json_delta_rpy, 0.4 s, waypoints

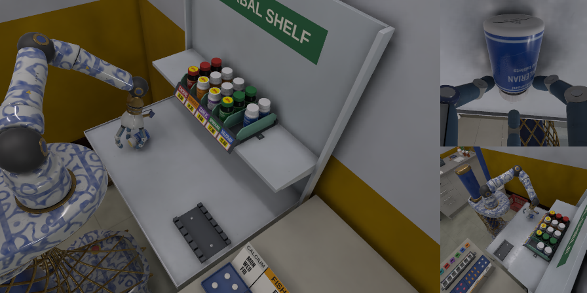R 372 201 773, -33 -5 -94, -32 -93 17, 58, tips 0 -37 147, 32 19 147, -32 19 147. Base. Camera 142 -658 1728, 42 50 -76, 81 -59 5

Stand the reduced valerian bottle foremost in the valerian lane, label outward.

{"arm": {"position": {"x": 0.1, "y": 0.0, "z": 0.1}, "grip": 0.36, "thumb": {"thumb_x": 0.0, "thumb_y": 5.9, "thumb_z": 0.0}, "index": {"index_x": -4.8, "index_y": -2.7, "index_z": 0.0}, "middle": {"middle_x": -0.1, "middle_y": 0.1, "middle_z": 0.0}}, "base": {"forward": 0.2, "left": 0.0, "turn_left": 0.0}}
